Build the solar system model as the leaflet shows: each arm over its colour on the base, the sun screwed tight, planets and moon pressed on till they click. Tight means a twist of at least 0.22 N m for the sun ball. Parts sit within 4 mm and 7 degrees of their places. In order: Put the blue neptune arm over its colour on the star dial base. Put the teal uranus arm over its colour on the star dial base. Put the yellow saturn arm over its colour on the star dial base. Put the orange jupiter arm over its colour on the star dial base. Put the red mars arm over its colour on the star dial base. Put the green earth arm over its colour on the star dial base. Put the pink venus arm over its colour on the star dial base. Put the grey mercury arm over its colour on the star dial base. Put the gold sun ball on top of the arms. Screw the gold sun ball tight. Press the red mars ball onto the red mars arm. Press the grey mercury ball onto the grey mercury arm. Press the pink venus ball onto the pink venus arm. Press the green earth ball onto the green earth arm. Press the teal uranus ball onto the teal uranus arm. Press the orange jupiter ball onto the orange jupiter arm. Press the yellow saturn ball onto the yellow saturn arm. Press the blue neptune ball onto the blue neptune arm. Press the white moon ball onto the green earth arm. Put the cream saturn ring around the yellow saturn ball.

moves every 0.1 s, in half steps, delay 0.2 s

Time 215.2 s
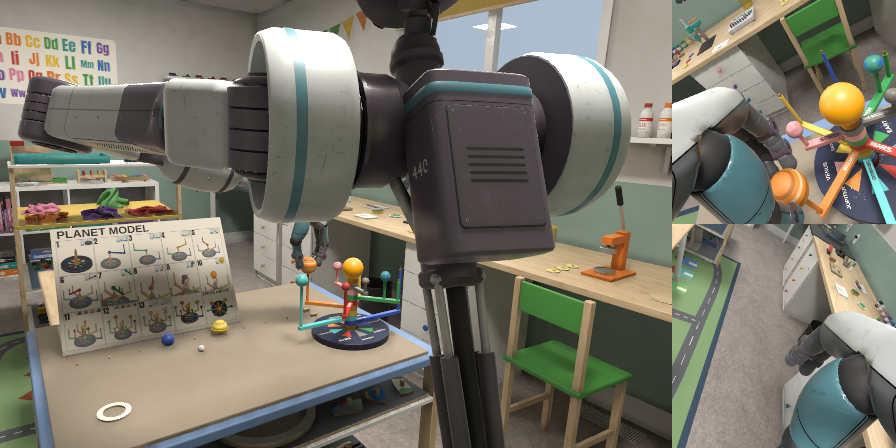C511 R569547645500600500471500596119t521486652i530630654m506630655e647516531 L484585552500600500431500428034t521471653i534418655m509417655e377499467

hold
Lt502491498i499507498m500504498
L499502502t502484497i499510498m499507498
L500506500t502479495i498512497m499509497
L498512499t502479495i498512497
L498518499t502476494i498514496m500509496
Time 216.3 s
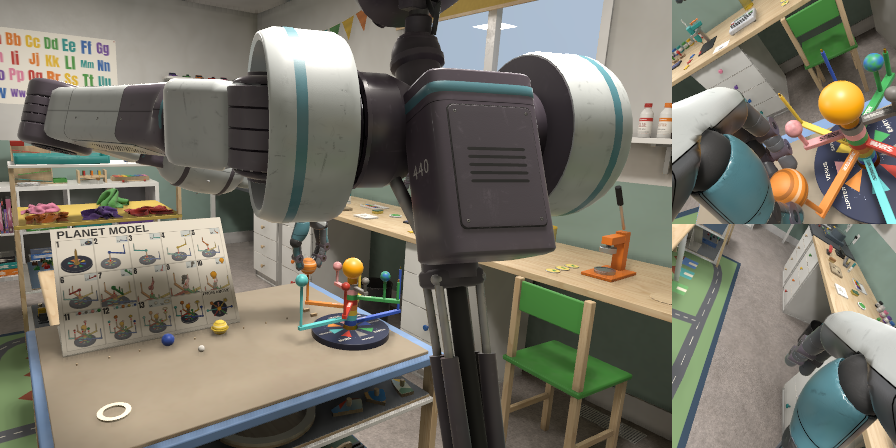C511 R569547644500600500471500596119t521486652i530630654m506630655e646516531 L484586552500600500431501428031t521471653i534419654m509419654e377500467

L497500500
L497494500
hold
hold
Lt502477494i498513496m500510496
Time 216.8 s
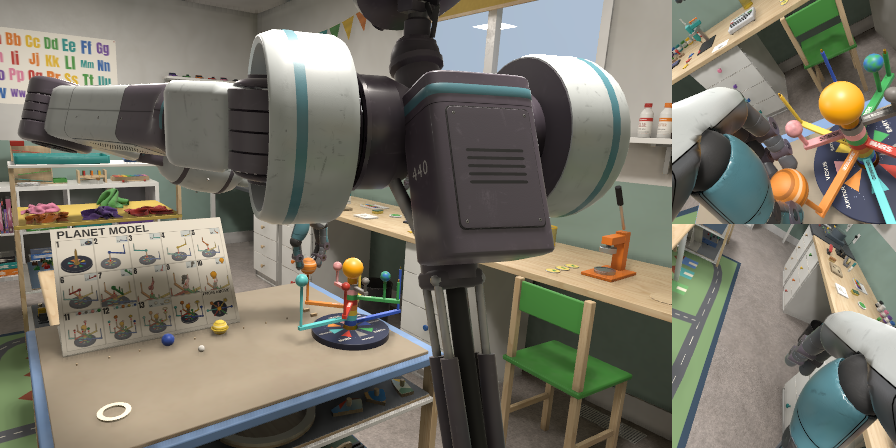C511 R569547645500600500471500596119t521486652i530630654m506630655e647517531 L484586552500600500431500428031t521470653i534419655m508419654e377499468

Lt501492499i499504499m500503499
Lt500501500i500499500m500499500
hold
Lt500501500
L500498500i500500499m500499500
Lt500503500i500498500m500497500
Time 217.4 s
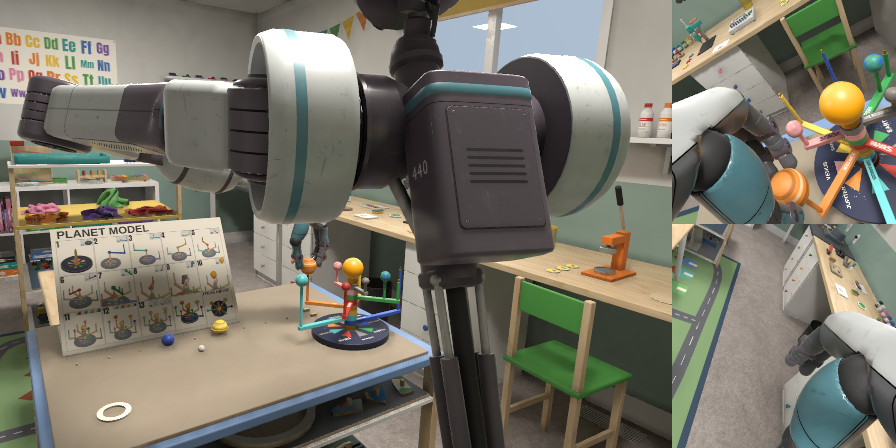C511 R569546644500600500471500596119t521486652i530630654m506630655e647517531 L484585552500600500431500428035t521472653i534416655m508417654e377499467

Lt500505500i499492500m500492500
Lt500506500i499490500m500491500
Lt501503500i500493500
Li500498500m501497500
hold
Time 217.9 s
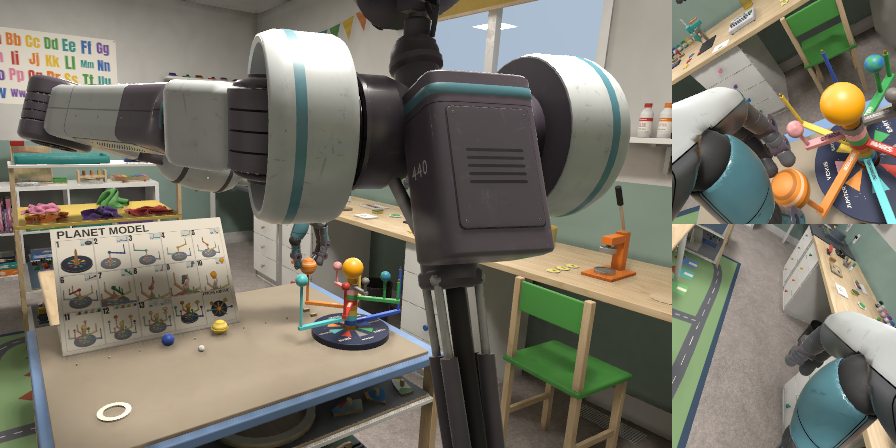C511 R569547644500600500471500596119t521486652i530630654m506630655e647517531 L484585552500600500431500428048t521477654i533408655m508409654e377499468

L500496500
L500476500
L493454496t500501500i500499500m500499500
L459448489500504500500e477470459
L420462479500508500500m500499500e460478429
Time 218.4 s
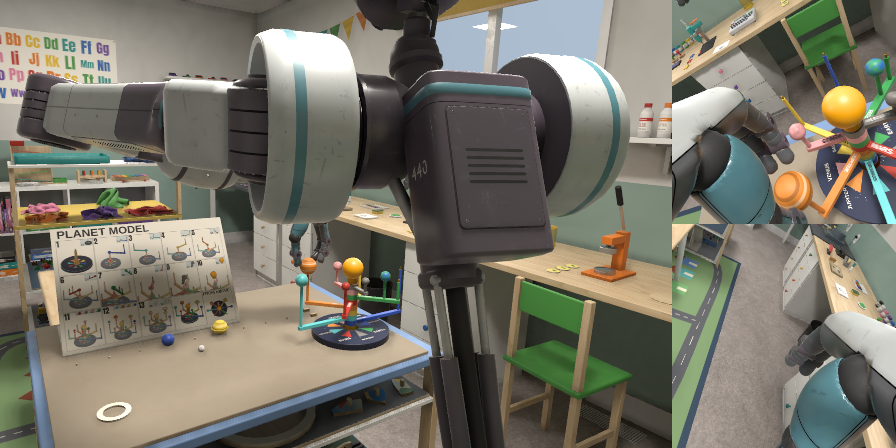C511 R569547645500600500471500596119t521486652i530630654m506630655e647517531 L483579551500600500431500428050t521477653i534407655m509407654e377497466

L390496472500510500500i500499500e453500410
L375530467498510499500e453522402
L371546469498512499500e458528404
L374552469498512499500e466530410
L382560472498510499500e474530423
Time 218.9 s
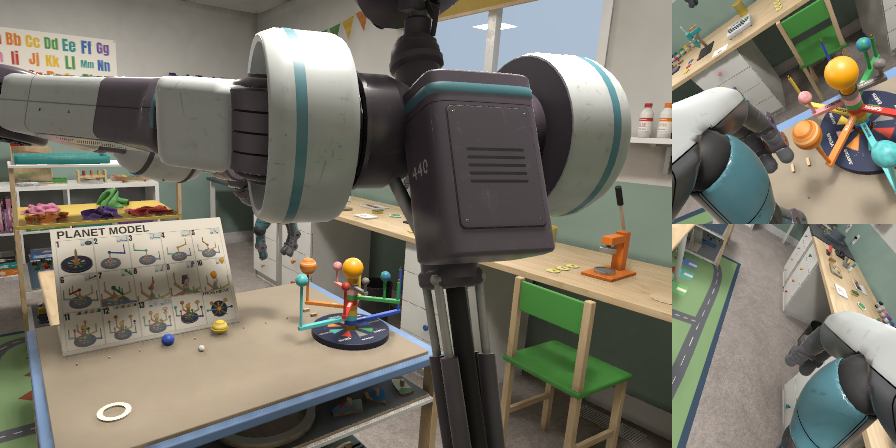C511 R569547644500600500471500596119t521486652i530630654m506630655e646517531 L453582544500600501424501435052t521478653i534406655m509406654e366498444

L392572476500510500500
L415594480499508502500
L438604486499506502500
L465590491e502530501
L487564497e503518508
